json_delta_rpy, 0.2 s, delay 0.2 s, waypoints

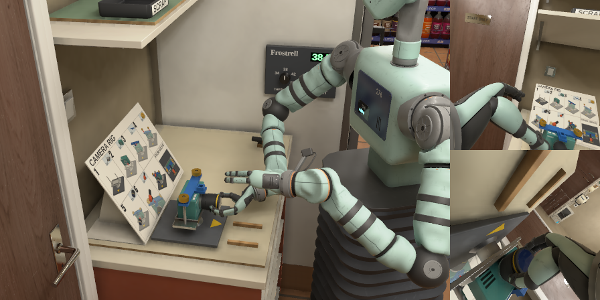R 483 -94 102, 92 -39 0, 38 90 -22, 42, tips 14 12 104, 18 67 105, 4 67 105. L 435 88 294, 26 -86 -45, -95 -16 -25, 81, tips 13 10 103, 18 -89 104, 3 -89 105. Base. Camera 695 1131 952, -17 -86 -48, -98 20 -1

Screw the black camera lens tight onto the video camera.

{"right": {"position": {"x": -0.5, "y": 0.5, "z": 1.6}, "rotation": {"roll": -1.9, "pitch": 0.8, "yaw": 0.0}, "thumb": {"thumb_x": 0.0, "thumb_y": -1.1, "thumb_z": 0.0}, "index": {"index_x": 0.2, "index_y": 1.1, "index_z": 0.0}, "middle": {"middle_x": 0.0, "middle_y": 1.2, "middle_z": 0.0}}, "left": {"position": {"x": -0.8, "y": 0.2, "z": 0.3}, "rotation": {"roll": 0.0, "pitch": -0.1, "yaw": 0.0}}, "base": {"forward": -0.3, "left": 0.0, "turn_left": 0.0}}
